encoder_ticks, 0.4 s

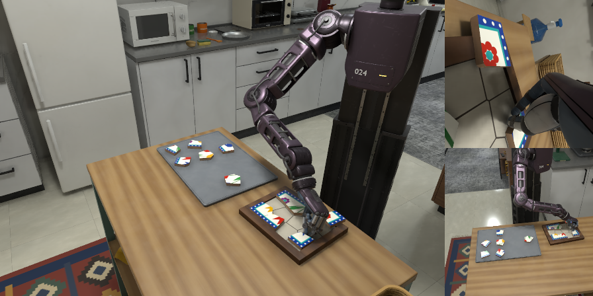R joints 40 30 -74 90 38 -33 -28, 496 7 28, 48 -7 -88, 14 99 0, 0, tips 12 32 105, 13 47 106, 5 36 63, -8 34 55, -17 33 50. Torso joints 776. Base. Camera 1174 198 683, -71 -49 -50, -56 83 -2
2508,2393,1201,3070,2475,1669,1734,0,12,32,105,13,47,106,5,36,63,-8,34,55,-17,33,50,776,0,0,2048

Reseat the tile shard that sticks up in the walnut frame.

2518,2390,1195,3053,2493,1678,1723,0,12,32,105,14,47,106,5,36,63,-8,34,55,-17,33,50,776,0,0,2048
